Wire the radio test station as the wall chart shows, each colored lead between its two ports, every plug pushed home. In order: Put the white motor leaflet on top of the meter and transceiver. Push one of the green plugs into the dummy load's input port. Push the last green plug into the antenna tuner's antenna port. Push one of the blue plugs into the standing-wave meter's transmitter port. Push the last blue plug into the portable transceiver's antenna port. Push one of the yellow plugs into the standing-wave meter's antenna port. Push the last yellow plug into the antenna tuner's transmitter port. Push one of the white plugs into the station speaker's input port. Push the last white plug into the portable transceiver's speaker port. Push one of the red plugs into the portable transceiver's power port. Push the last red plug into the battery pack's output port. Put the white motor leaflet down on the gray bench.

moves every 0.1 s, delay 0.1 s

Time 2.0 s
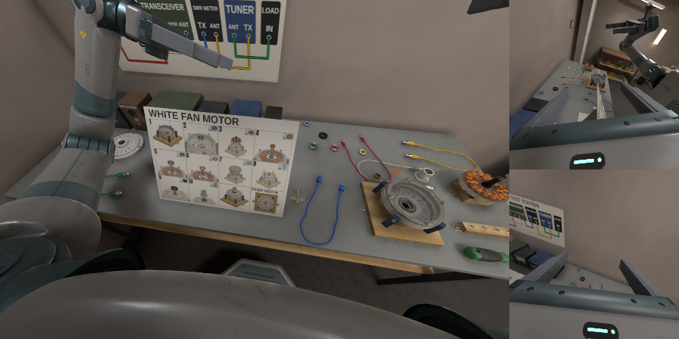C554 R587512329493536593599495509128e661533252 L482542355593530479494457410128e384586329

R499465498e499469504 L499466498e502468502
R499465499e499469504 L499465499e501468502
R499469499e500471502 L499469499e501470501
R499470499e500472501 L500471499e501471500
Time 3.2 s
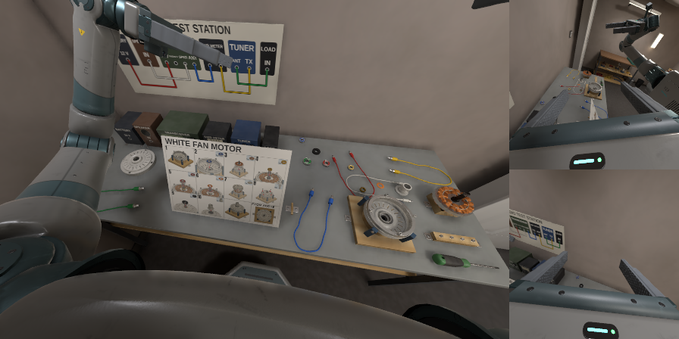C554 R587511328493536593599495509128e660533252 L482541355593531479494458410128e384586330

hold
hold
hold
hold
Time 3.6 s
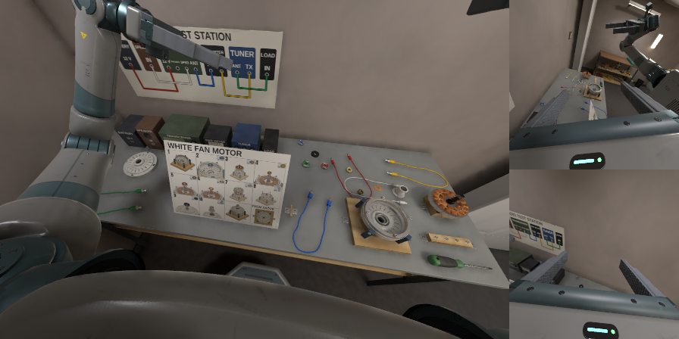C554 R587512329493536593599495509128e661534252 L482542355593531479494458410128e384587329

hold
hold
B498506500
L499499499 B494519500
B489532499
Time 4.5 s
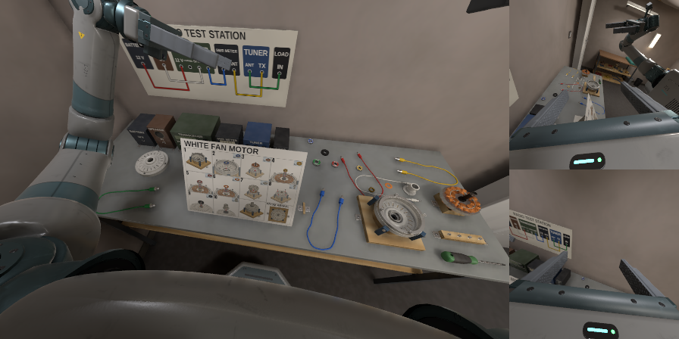C554 R587511328494536593599494509128e662534252 L482542355593530479493458410128e385587329

B496515499
B491529499
B486542499
B484548501
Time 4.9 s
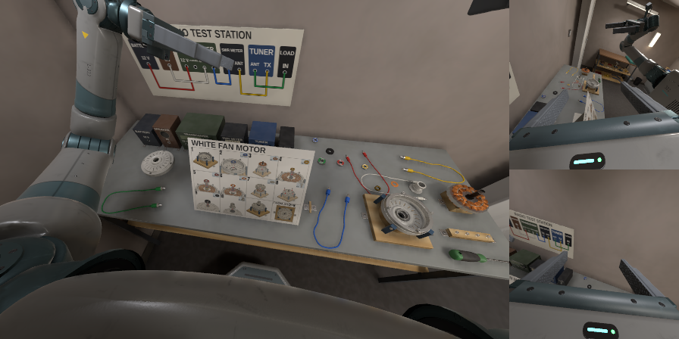C554 R587513329493537593600496509128e653533251 L482542354592532479494457410128e376587328

B484546501
B488536501
B494518500
hold
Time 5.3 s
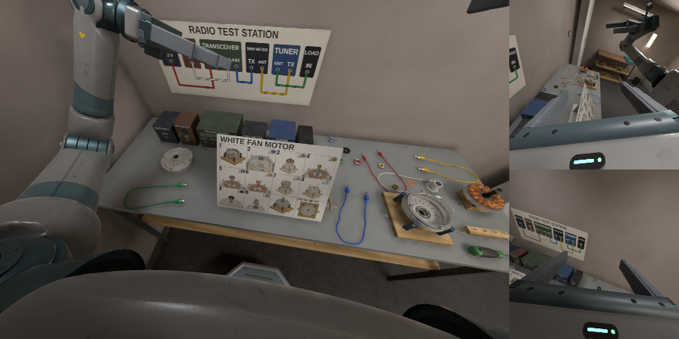C554 R587511329494536593599494509128e664534252 L483542355593530479493458410128e387587330

hold
hold
hold
hold
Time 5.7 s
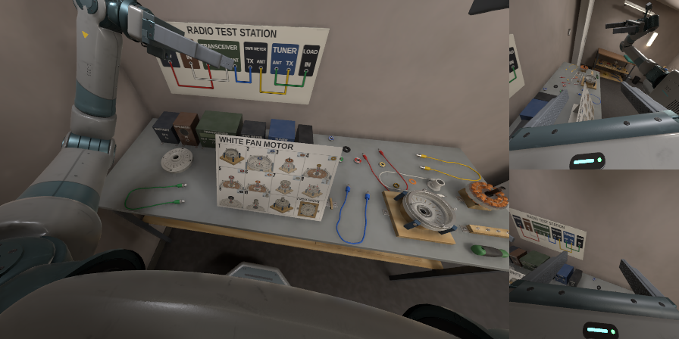C554 R587512329493536593599496509128e659534251 L482542355593531479494457410128e382587329

hold
hold
hold
hold
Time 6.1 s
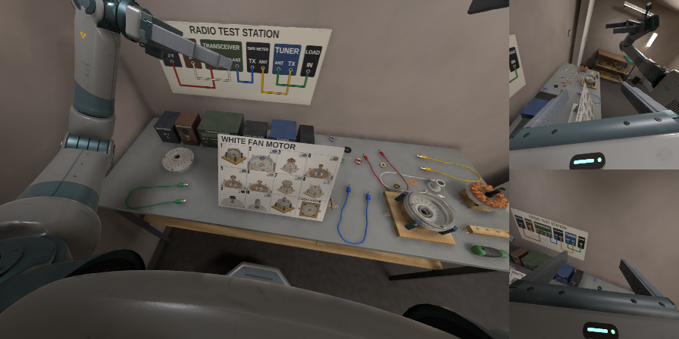C554 R587512328493536593599495509128e661534252 L482542355593530479493458410128e384587329

hold
hold
R501506506499498501460 L489506495502501502460
R505515515498495502460 L478515491504501505460
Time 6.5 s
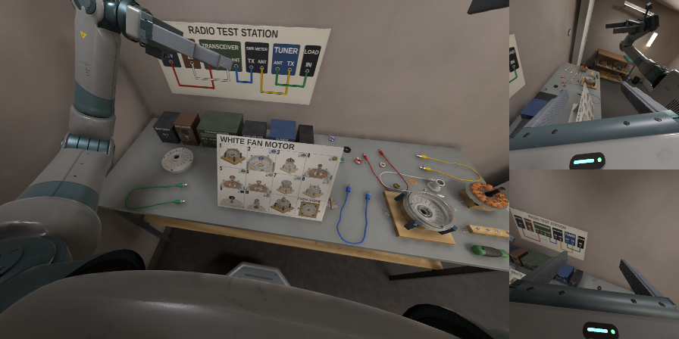C554 R587512328493536593599495509128e661534251 L482542355593531479494458410128e383587329

R511527528497492504460 L463526485507502508460
R515535537496489506460 L451534480509502511460
R517542544496487507460 L442540476510503514460
R518545547495486507487 L437543475511503515484
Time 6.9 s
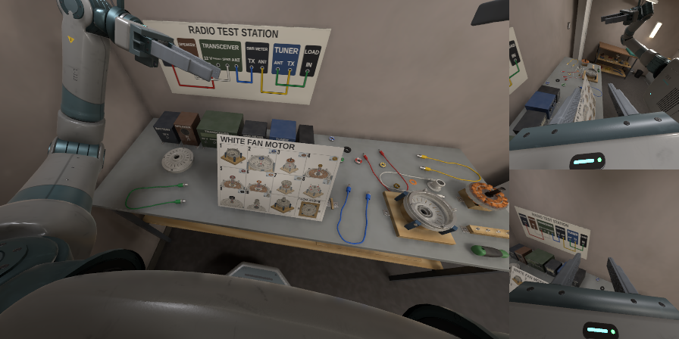C554 R590520337484539590598500518040e663543244 L471550351590539480495464407043e373588321

R519547549495486507500 L435545475511503516500
R520548549494486507500 L435546475511502516500
R520549549494485507500 L435546475510502517500
R519550547494485507500 L435545475510502517500e459493446
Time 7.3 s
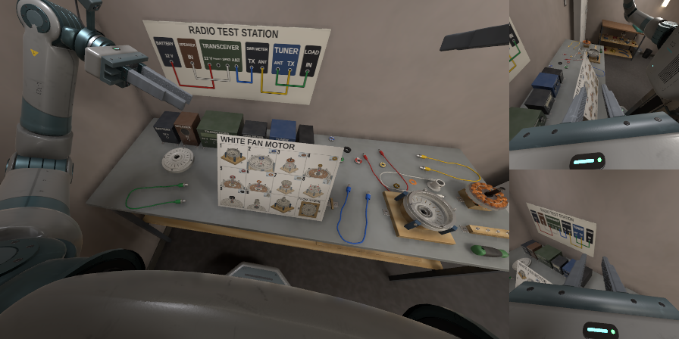C554 R596535353467543584594509533037e664550240 L452564344582555484499475403037e358587305

R517550543494484507500e497519517 L438544477510501517500e459487442
R514550537495484507500 L442543479509501516500e458477437
R509550529496484507500 L448543481508500515500
R504550520497484507500 L454544482507500513500
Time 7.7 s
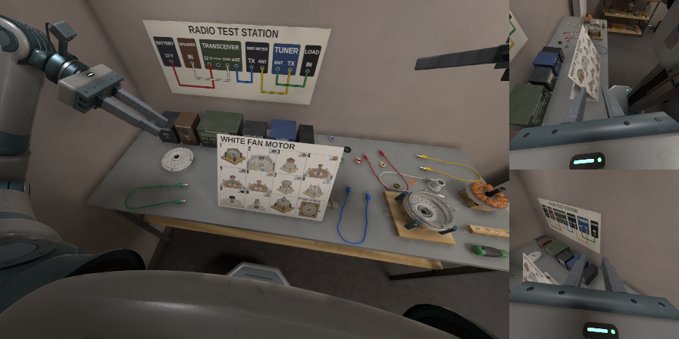C554 R601550366450545574586519548037e663556245 L433578337571569491502485401037e345582286

R500552512497484507500 L460546484506500511500
R494556502497482508500 L464553486505500510500
R488561492497480509500 L466562488505500510500
R481563480498479510500 L470569489504500509500e503535459
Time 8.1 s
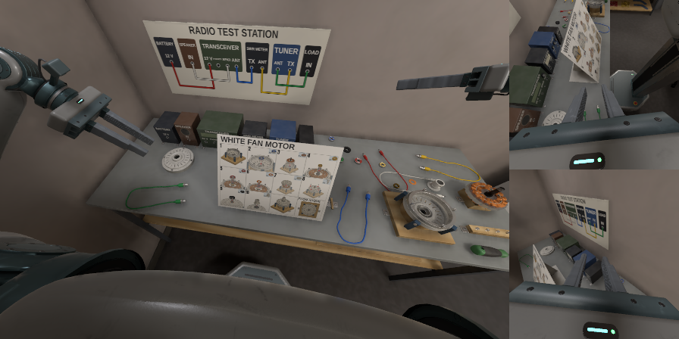C554 R601567370434543561574527561037e662565249 L421593333563577496503492400037e343588272

R476561470499480511500 L474574490504499507500e505533457
R473558461499481511500 L478575490503499506500e508533459
R471555456499482511500 L480577491503499506500
R470553454499483510500 L481576492503499506500
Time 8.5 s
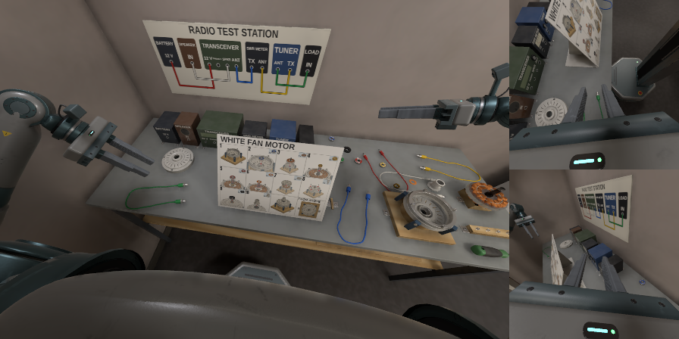C554 R594586361418535545556536575037e660574247 L413615331558582500504496400037e345600259

R469553453499483510500 L482575493502499506500
R469552452498483510500 L484567494502499505500
R469552452497483510500 L487555494502500504500
R470551452496484510500 L491537495
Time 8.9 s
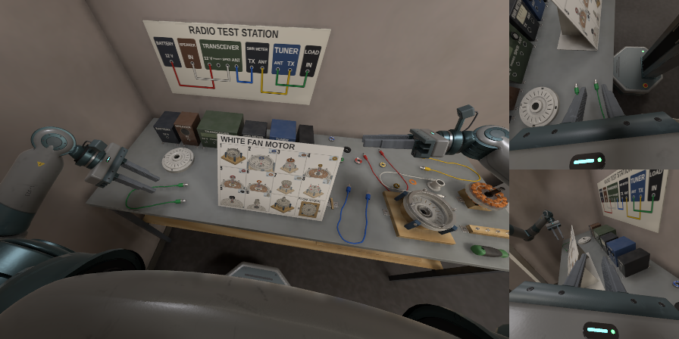C554 R584603347408526529538542583037e658583244 L408638329554584502505499400037e350609249

R471550453496484509500 L495520497501500502500
R475544458496486508500
R479536465497488507500
R486524476
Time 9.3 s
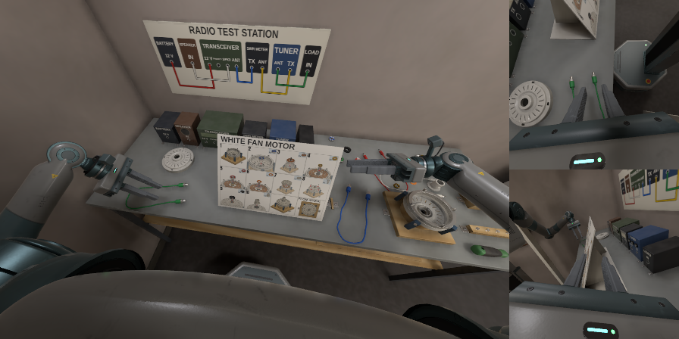C554 R576618334402518513520548585037e655593243 L406645328552585503505500400037e351611247

R492513486
hold
hold
hold
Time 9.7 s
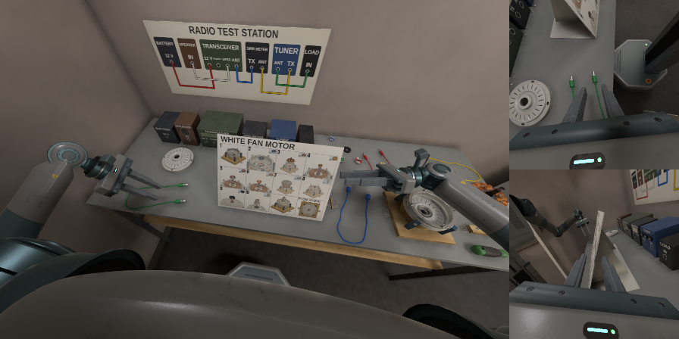C554 R573622329401515508514550586037e654595242 L406645328552586503505500400037e351611247

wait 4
L500498498
hold
hold
L500499499
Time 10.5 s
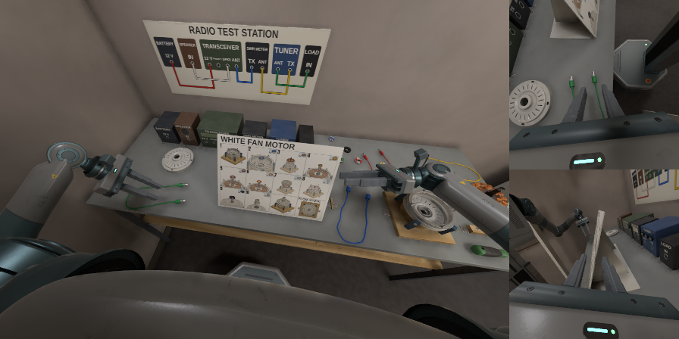C554 R573622329401515507514550586037e654595242 L406645328552586503505500400037e351611247

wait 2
R491504498500500500493
R482509498
R472512499
R467511500
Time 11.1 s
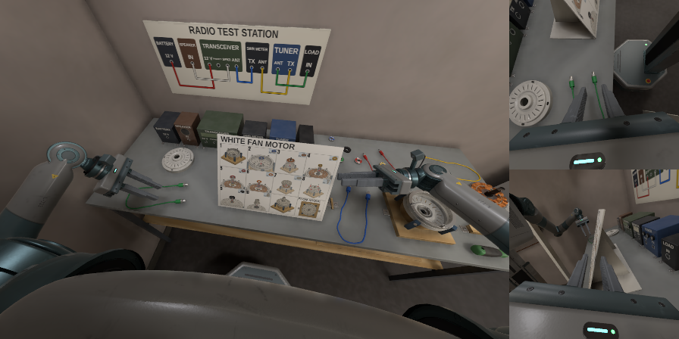C554 R569625329401515507514550586030e653597243 L406645328552586503505500400037e351611247

R464508501
R463506501
R465505501e492510511
R470504501
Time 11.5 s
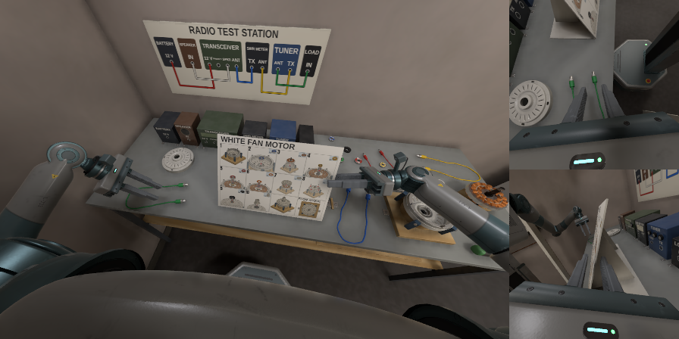C554 R558627330401515507514550586030e651601245 L406645328552586503505500400037e351611247

R479503501
hold
hold
hold
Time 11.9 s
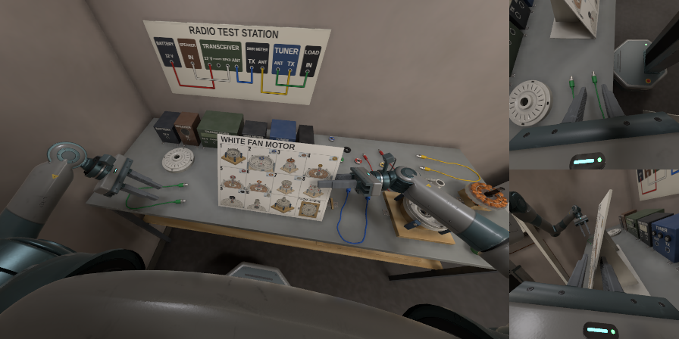C554 R553628330401515507514550586030e649602247 L406645328552586503505500400037e351611247

hold
R500499499499500500470
hold
hold
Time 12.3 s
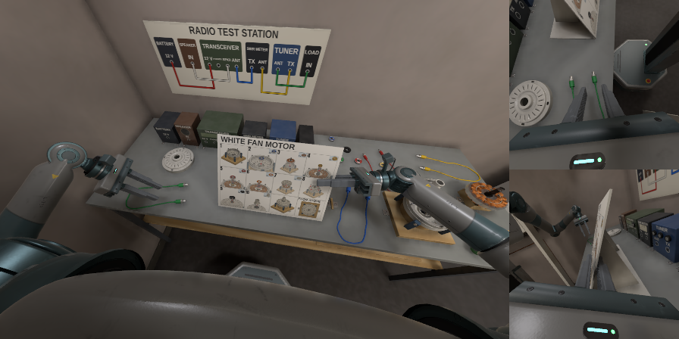C554 R553628330401515507514550585002e649602247 L406645328552586503505500400037e351611247

hold
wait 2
R500487499
R500474499
R500456499
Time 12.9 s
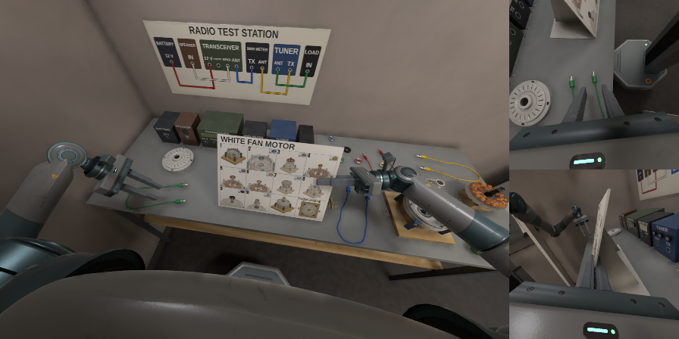C554 R552626330402517507515551585003e650601247 L406645328552586503505500400037e351611247

R500443499501500502500
R500434499
R500432498
R500431498
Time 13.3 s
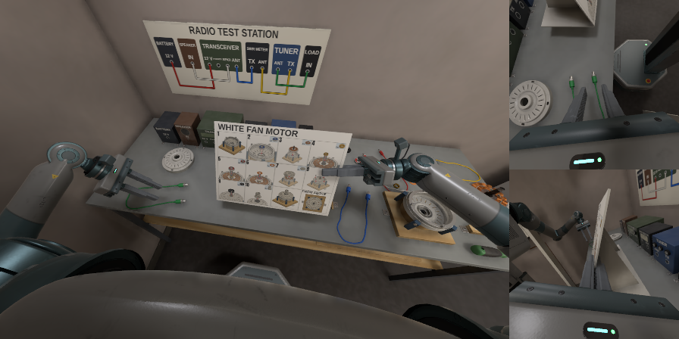C554 R553608330402517507515550585003e654593248 L406645328552586503505500400037e351611247

R500433499
R500440499
R499452499
R500468499
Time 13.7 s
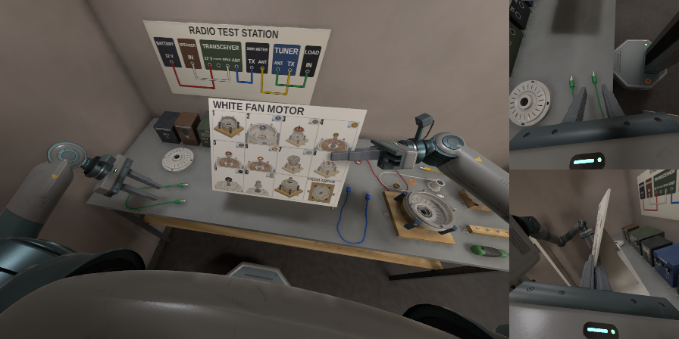C554 R553590330402517507515550585003e656586249 L406645328552586503505500400037e351611247

R500482499
hold
hold
hold
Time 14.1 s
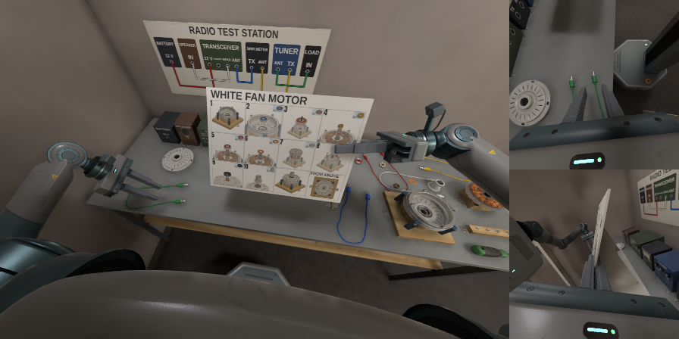C554 R553586330402516507515550585003e657585250 L406645328552586503505500400037e351611247

hold
R496498510501500503500e496504512
R491498523e490509525
R485499542e481515544
R480499556e474517556
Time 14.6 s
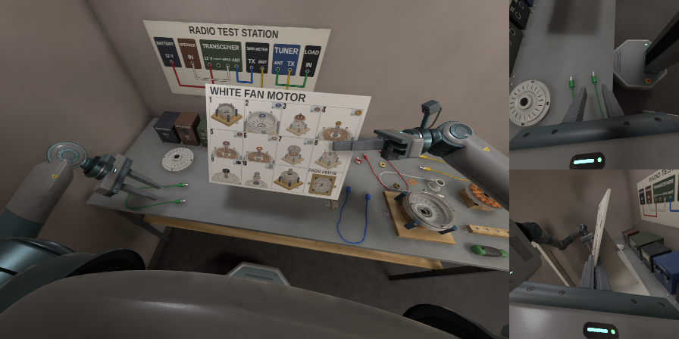C554 R551586336401516507514550585003e655586256 L406645328552586503505500400037e351611247

R476499566e467517565
R474498570e462515568
R474498572e458511569
R474498573e454507568
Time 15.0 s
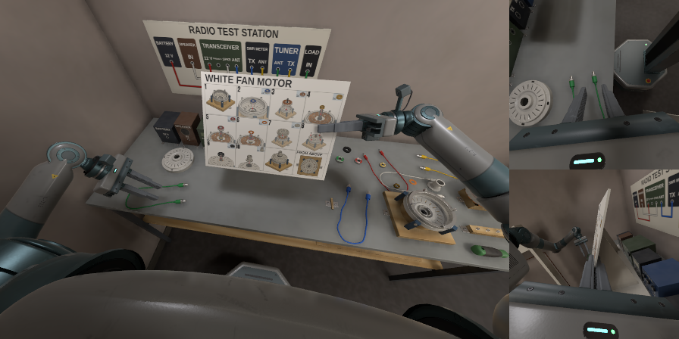C554 R544586357401516506514550585003e645590276 L406645328552586503505500400037e351611247

R474499574e451504566
R473498574e448499565
R473499574500501502500e444495564
R473498573e440490563
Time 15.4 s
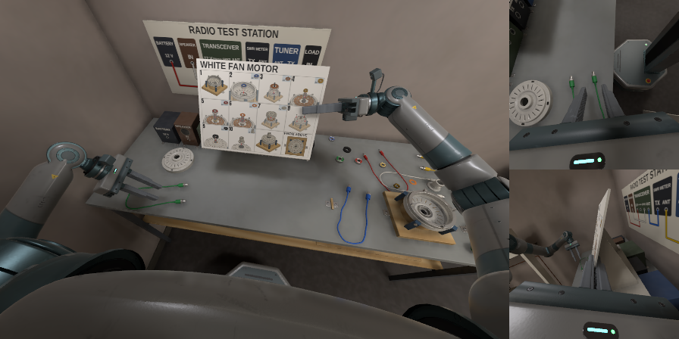C554 R536586380401515506513550585003e630589296 L406645328552586503505500400037e351611246

R474498573e434485563
R475500572e427481562
R478505565501501502500
R481512554
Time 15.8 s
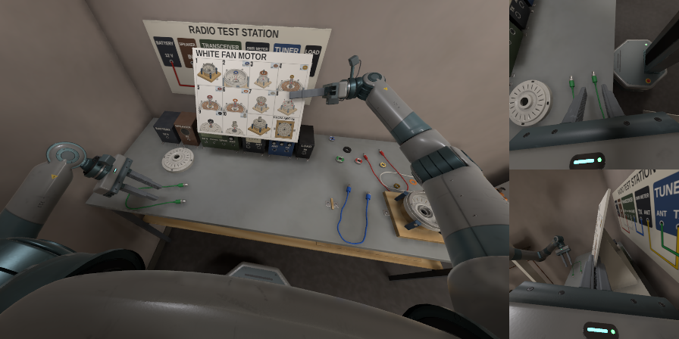C554 R528587402401515506513551585003e609584314 L406645328552586503505500400037e351611246

R487519535
R493523518
R498518506
R501510500
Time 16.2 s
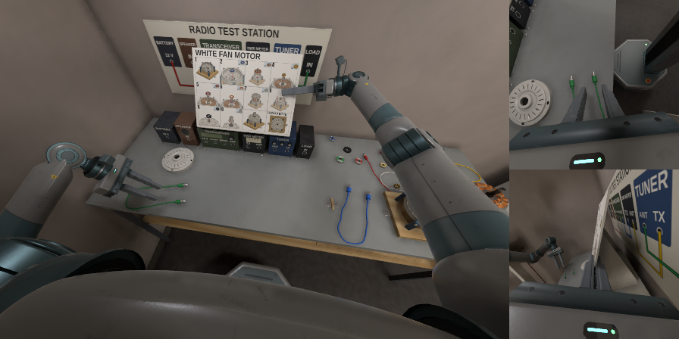C554 R525593411401515507514550585003e597581321 L406645327552586503505500400037e351611246

hold
hold
hold
hold
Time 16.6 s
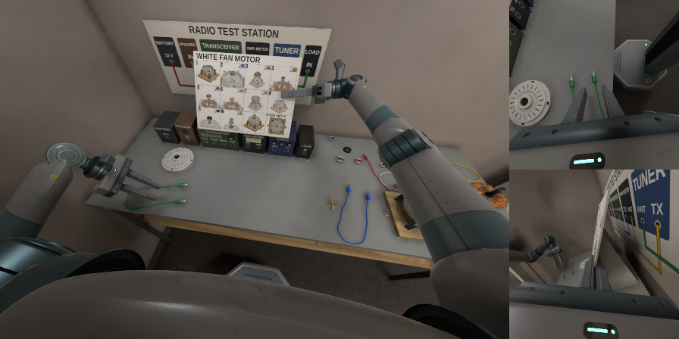C554 R525595412401515507514550585003e596582322 L406645327552585503505500400037e351611246

hold
hold
R502497497
R502496497
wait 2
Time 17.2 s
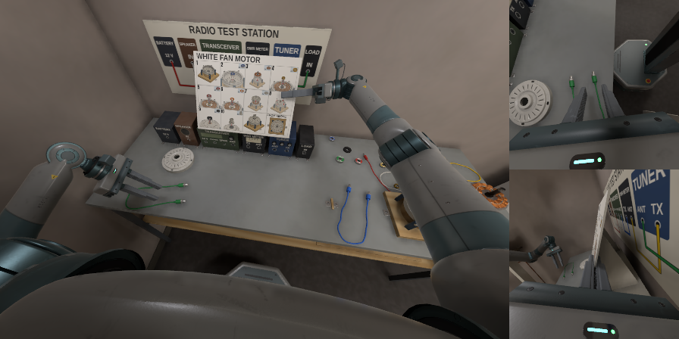C554 R525595411401515507514550585003e596582321 L406645327552585503505500400037e351611246

R501497497
hold
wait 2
R501498498
R501501498
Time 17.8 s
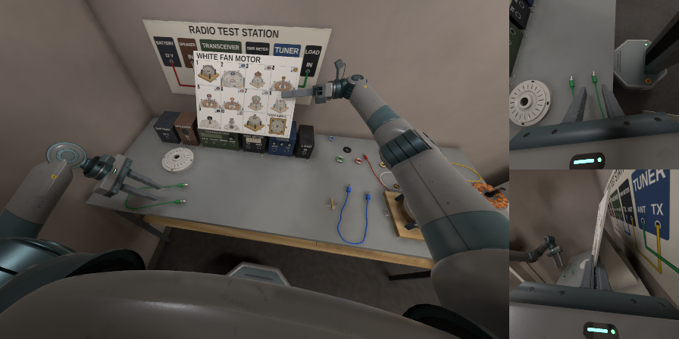C554 R525594411401515507514550585003e597582321 L406645328552585503505500400037e351611246

R500503498
R500505498
R500505498
R501506497
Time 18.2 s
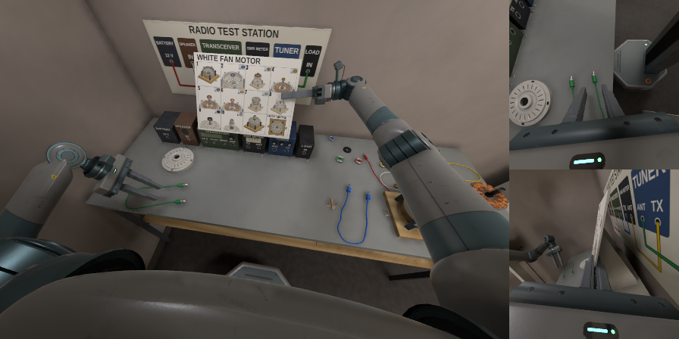C554 R525596411401515507514550585003e596583321 L406645328552586503505500400037e351611246

R501505497
hold
R501498498
hold
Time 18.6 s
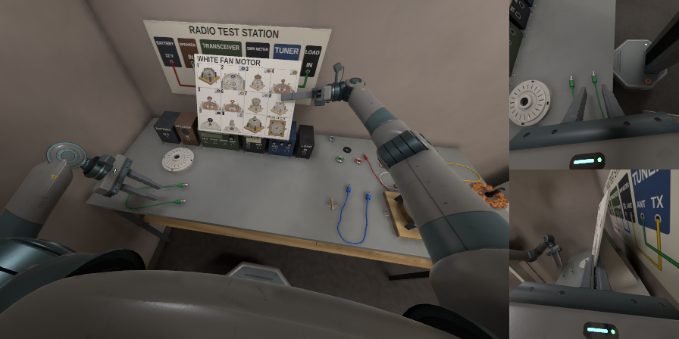C554 R525597412401515507514550585003e596583322 L406645328552585503505500400037e351611246

hold
hold
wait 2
R501499498500500500534
hold
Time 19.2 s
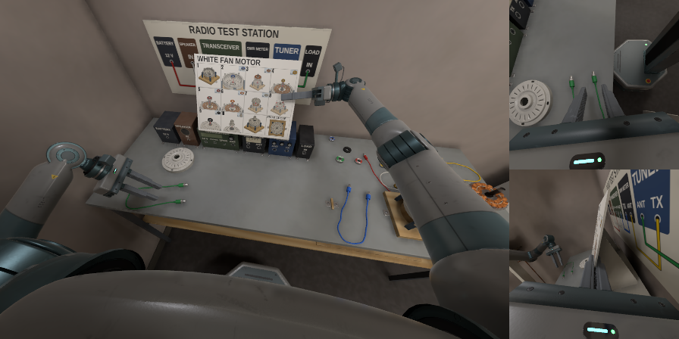C554 R525597411401515507514550585003e596583321 L406645328552585503505500400037e351611246

hold
hold
hold
hold
R505498497
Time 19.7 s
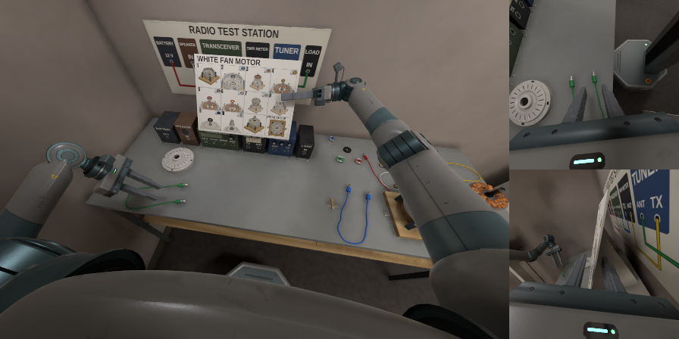C554 R525597411401515507514550585037e596583321 L406645328552586503505500400037e351611246

R516496497
R530494496
R544491495
R554490494
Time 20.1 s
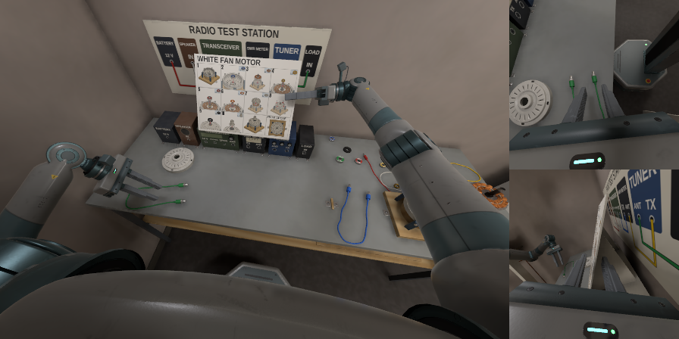C554 R532596411401515507514550585037e598581321 L406645328552585503505500400037e351611246

R561490493
R558492491500502499500
R546496487501504497500
R534500483502507496500
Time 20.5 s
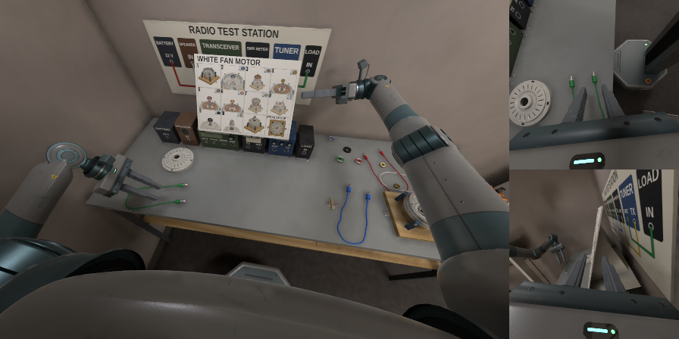C554 R549594409402516509516550585037e605578318 L406645328552585503505500400037e351611246

R526503480502508495500
R522505478502510495500
R522507475502512493500
R523510470503515491500
